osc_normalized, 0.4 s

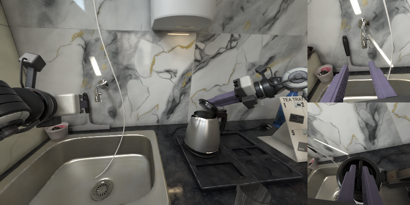R 546 -426 250, 77 41 -49, -1 -76 -65, 14. L 601 112 285, 95 -7 -31, -7 -100 0, 46. Base. Head -18 18. Camera 159 -30 417, 90 -30 -31, -31 -95 0

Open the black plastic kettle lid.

[-0.001, -0.082, 0.056, 0.439, -0.005, 0.000, 1.00, 0.000, 0.000, 0.000, 0.000, 0.000, 0.000, 0.28, 0.000, 0.000, 0.000, 0.000, 0.000]
